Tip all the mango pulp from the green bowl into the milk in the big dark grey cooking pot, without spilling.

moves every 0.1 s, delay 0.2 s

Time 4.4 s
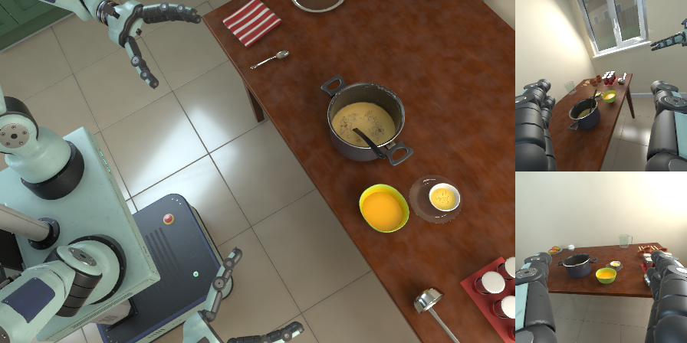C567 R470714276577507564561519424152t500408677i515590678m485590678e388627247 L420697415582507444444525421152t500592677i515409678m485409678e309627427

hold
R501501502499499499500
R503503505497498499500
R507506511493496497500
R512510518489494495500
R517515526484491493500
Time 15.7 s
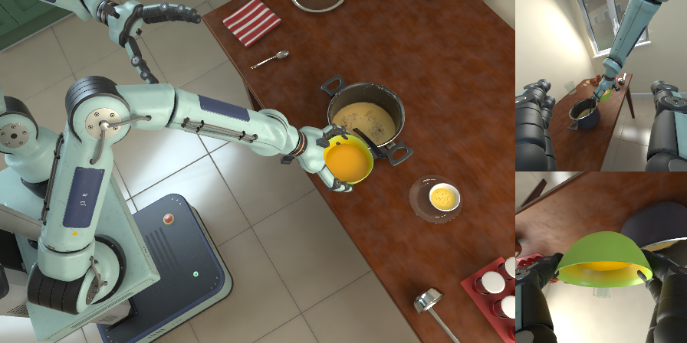C567 R517760367562578504495499600116t500432677i515568679m485574678e404652350 L420697415582507444444525421152t500592677i515409678m485409678e309627427

R499488547
R501491547501499501500
R502493548503499502500
R504495547504499503500e506520511
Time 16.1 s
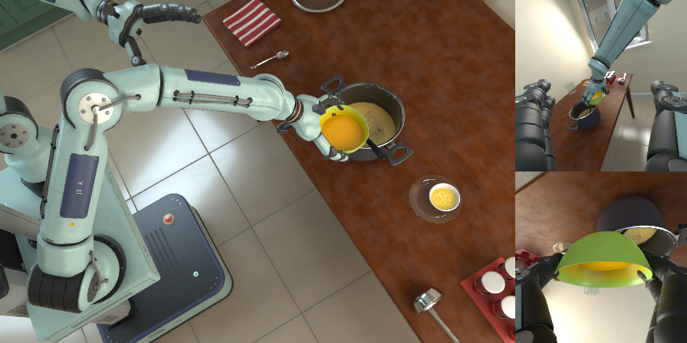C567 R517755387561579505494499600116t500432677i515568679m485574678e399659359 L420697415582507444444525421152t500592677i515409678m485409678e309627427

R504497547505499504500e511521509
R503498544506499505500e515518505
R503498539506499506500
R503499532505499505500
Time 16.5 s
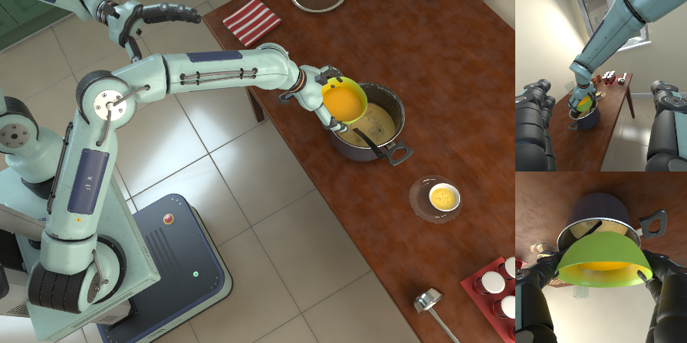C567 R518754406556582510493492599116t500432677i515567679m485574678e403668363 L420697415582507444444525421152t500592677i515409678m485409678e308627427

R503498525505499504500
R502499518504499503500
R501498511503499502500
hold
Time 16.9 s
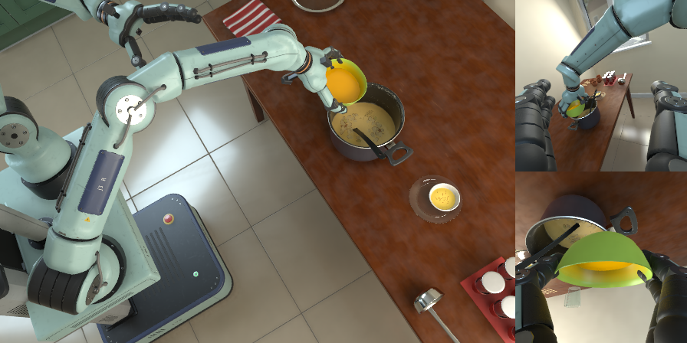C567 R519754418551585515493486599116t500432677i515567679m485574678e409673363 L420697415582507444444525421152t500592677i515409678m485409678e308627427

hold
hold
R501498501502500502500
R502496501504501503500
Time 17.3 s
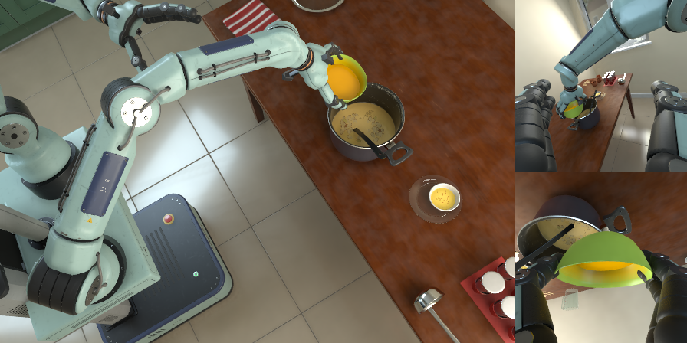C567 R519753419550585517493485599116t500432677i515567679m485574678e410674362 L420697415582507444444525421152t500592677i515409678m485409678e309627427

R504494500506503506500
R505492499509504509500
R507492499511505511500
R509492498512506511500
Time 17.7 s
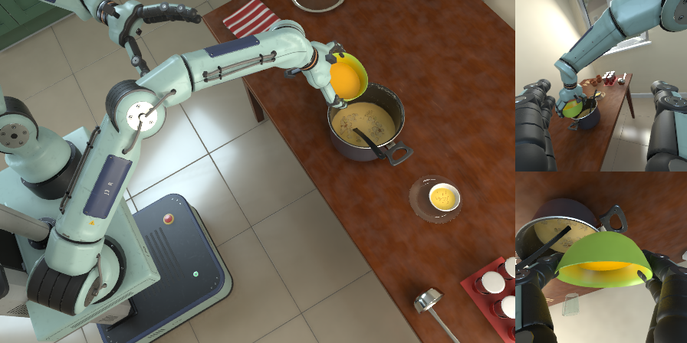C567 R520751419542588524499474597116t500432677i515567679m485574678e416673358 L420697415582507444444525421152t500592677i515409678m485409678e309627427

R508492498513505511500
R507493497513504510500
R508495497512504509500
R507496497510504509500
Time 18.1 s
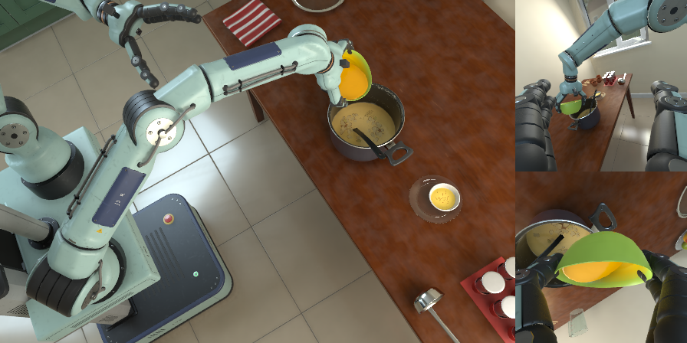C567 R523749419531588535510460591116t500432677i515567679m485574678e425673351 L420697415582507444444525421152t500592677i515409678m485409678e309627427

R506498496510504508500
R506498496510503507500
R506499495509503507500
R505499497509503507500e511505490
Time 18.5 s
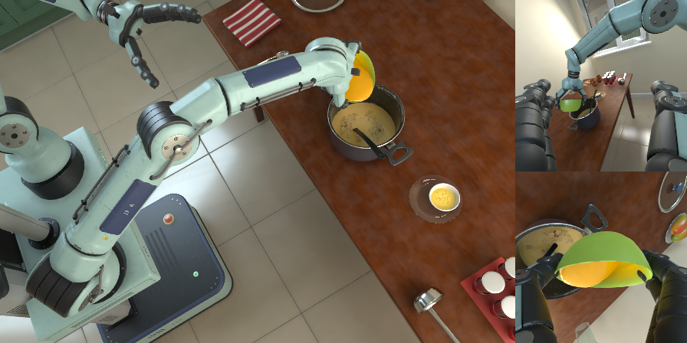C567 R526748418523586546521449584116t500432677i515567679m485574678e432674344 L420697415582507444444525421152t500592677i515409678m485409678e309627427

R504500497510503507500
R505500496510503506500
R505500496510503506500
R505501496509502506500
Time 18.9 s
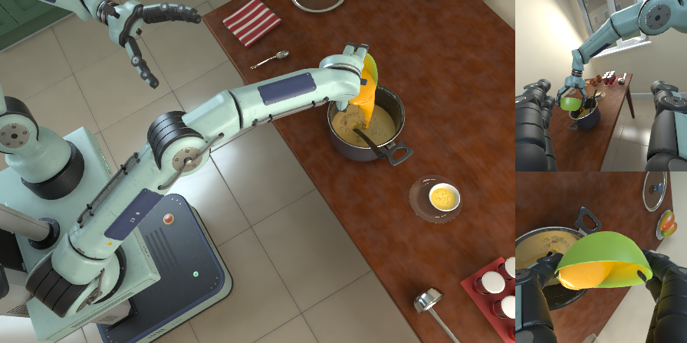C567 R528748417517580558531440574116t500432677i515567679m485574678e437675339 L420697415582507444444525421152t500592677i515409678m485409678e308627427

R504500496509502506500
R505500495510503506500
R505500494510503506500
R505500494510502506500
